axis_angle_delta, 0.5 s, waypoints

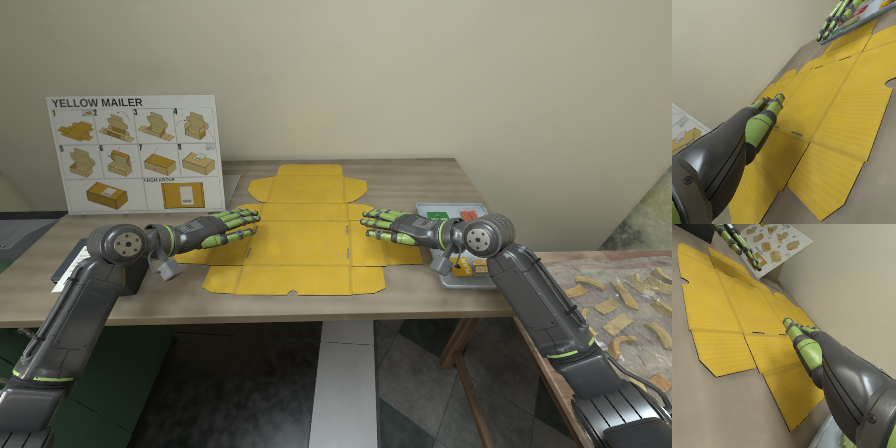R 549 -157 876, 23 23 -95, 71 63 32, 28, tips 56 104 75, 26 141 100, 4 153 102, -18 145 98, -39 120 89. L 565 212 877, 24 -22 -94, -71 62 -33, 29, tips 55 -104 74, 26 -143 97, 4 -153 102, -18 -145 97, -39 -121 87. Base. Head -3 41. Camera 107 -5 1355, 75 -4 -66, -5 -100 0

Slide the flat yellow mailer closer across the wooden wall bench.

right position: 0.1 0.7 -6.2; rotation: 0.56 0.27 0.79 0.1; gripper: 2.9; thumb: 0.0 0.0 0.0; index: 0.0 0.2 -0.3; middle: 0.0 0.0 0.0; ring: 0.0 0.0 0.0; little: 0.0 0.2 -0.3
left position: -0.1 0.2 -6.4; rotation: -0.05 -1.00 -0.07 0.4; gripper: 2.9; thumb: 0.0 0.0 0.0; index: 0.0 0.0 0.0; middle: 0.0 0.0 0.0; ring: 0.0 0.0 0.0; little: 0.0 -0.2 -0.3
base: 0.0 0.0 0.0
head: 0.1 -0.2
